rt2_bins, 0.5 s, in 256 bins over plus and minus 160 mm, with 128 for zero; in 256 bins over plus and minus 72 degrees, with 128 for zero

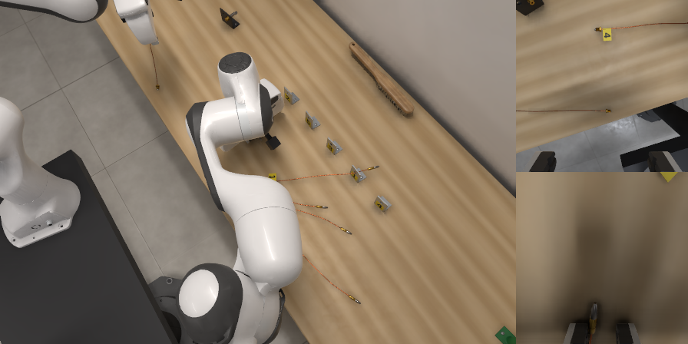R 616 165 14, 1 -6 -100, -99 -11 0, 24. L 533 468 211, 7 -6 -100, -33 -94 3, 80. Camera 402 -320 954, 16 37 -91, 83 -55 -8

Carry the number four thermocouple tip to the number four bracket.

0 133 128 128 133 129 116 179 128 128 128 128 128 128 0
